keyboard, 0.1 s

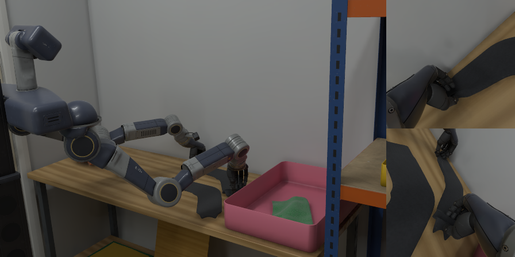R 116 706 1618, 0 100 1, 7 -1 100, 21, tips 15 26 125, 21 63 126, 4 63 125, -13 65 121, -28 64 109. L -15 706 1885, 0 100 1, -71 1 -71, 19, tips 15 -28 125, 21 -61 126, 4 -61 125, -13 -60 122, -28 -64 109. Base. Camera 1522, -1 28 96, 100 5 0

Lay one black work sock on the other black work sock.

R> x11 thumb 0 2 0 index 0 -2 0 middle 0 -1 0 ring 0 -1 0 little 0 -2 0 L> x10 thumb 0 -2 0 index 0 2 0 middle 0 2 0 ring 0 2 0 little 0 2 0
